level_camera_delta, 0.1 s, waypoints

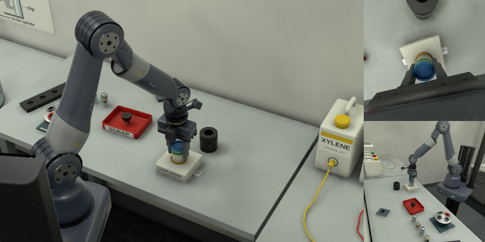R -52 1233 1402, 1 100 0, 86 0 -51, 42. Base. Camera 2150, -2 62 78, 100 3 0

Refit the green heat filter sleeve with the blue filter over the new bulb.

R500504500500500500489 B500500500
